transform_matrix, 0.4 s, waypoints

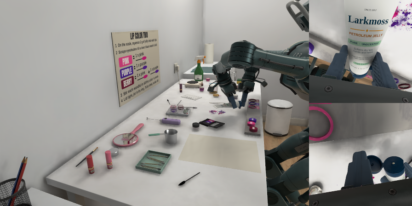R 325 -38 45, 12 44 -89, -28 87 39, 0. L 371 34 64, -34 -14 -93, 37 -93 0, 40. Base. Camera 296 1169 458, 40 -86 -32, -91 -41 -5
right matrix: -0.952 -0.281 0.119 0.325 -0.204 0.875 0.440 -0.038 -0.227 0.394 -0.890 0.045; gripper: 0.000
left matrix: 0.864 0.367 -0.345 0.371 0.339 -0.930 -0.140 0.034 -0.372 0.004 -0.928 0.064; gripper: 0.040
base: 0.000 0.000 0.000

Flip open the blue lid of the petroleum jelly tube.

right matrix: -0.984 -0.014 0.175 0.328 0.068 0.887 0.457 -0.035 -0.162 0.461 -0.872 0.070; gripper: 0.039
left matrix: 0.954 0.233 -0.191 0.396 0.202 -0.965 -0.167 0.072 -0.223 0.120 -0.967 0.088; gripper: 0.030
base: -0.001 0.000 0.000
